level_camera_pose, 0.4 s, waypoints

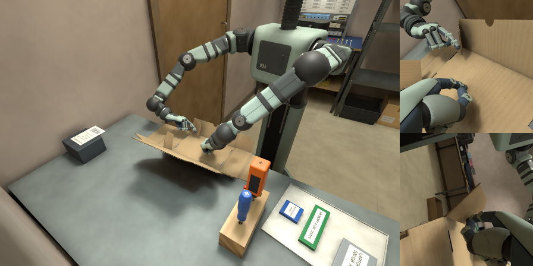R -81 573 739, 28 83 -48, 92 -37 -12, 0, tips 28 66 80, 23 93 102, 5 34 54, -8 31 50. L 46 579 609, 19 98 10, 77 -9 -63, 0, tips 28 -66 80, 24 -92 102, 5 -33 54, -9 -32 50. Base. Camera 1391, -1 61 79, 100 2 0
R480643435528583452592463488000t500500500i500500500m500500500r500500500 L512645402519598510577491437000t500500500i500500500m500500500r500500500 B500500500

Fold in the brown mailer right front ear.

R465642439522583448579454459000t499499500i500501500 L513648402524597506577485437000i497514503r500501501
